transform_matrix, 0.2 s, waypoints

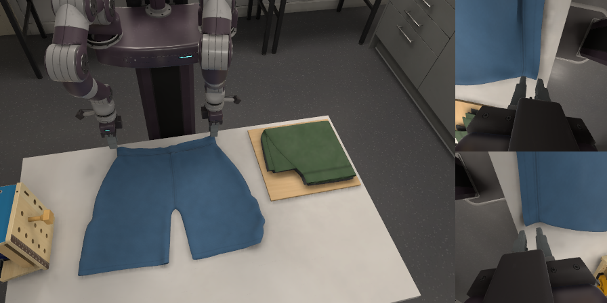R 235 -219 57, 12 -1 -99, 99 0 12, 22. L 228 154 55, 11 -2 -99, -99 0 -11, 22. Base. Camera 1116 -8 1139, -58 15 -80, 18 98 5
right matrix: -0.001 0.993 0.118 0.235 1.000 0.002 -0.010 -0.219 -0.010 0.118 -0.993 0.057; gripper: 0.022
left matrix: 0.002 -0.994 0.111 0.228 -1.000 -0.004 -0.025 0.154 0.025 -0.111 -0.993 0.055; gripper: 0.022
base: 0.000 0.000 0.000

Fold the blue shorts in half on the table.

right matrix: -0.001 0.993 0.117 0.237 1.000 0.003 -0.010 -0.219 -0.011 0.117 -0.993 0.077
left matrix: 0.002 -0.994 0.110 0.231 -1.000 -0.005 -0.025 0.155 0.025 -0.110 -0.994 0.074
